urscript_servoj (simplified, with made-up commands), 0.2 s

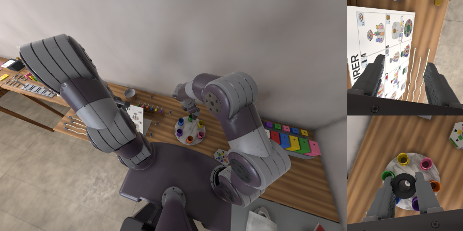R joints -44 20 30 93 -37 52 -50, 395 -6 323, 25 -41 -88, -86 -51 0, 33. L joints 52 5 21 123 0 30 33, 235 413 328, 0 0 -100, -100 8 0, 62. Torso joints 880. Base. Camera 5 21 919, 47 14 -87, 29 -96 0
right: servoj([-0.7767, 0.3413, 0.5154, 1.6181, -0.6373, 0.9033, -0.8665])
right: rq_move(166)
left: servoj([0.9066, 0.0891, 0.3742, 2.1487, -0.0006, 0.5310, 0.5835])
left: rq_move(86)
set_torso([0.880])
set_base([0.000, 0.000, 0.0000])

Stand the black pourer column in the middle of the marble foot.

right: servoj([-0.7760, 0.3606, 0.5221, 1.6059, -0.6447, 0.8921, -0.8563])
right: rq_move(193)
left: servoj([0.9064, 0.0899, 0.3742, 2.1480, -0.0005, 0.5312, 0.5838])
set_base([0.000, 0.000, 0.0001])
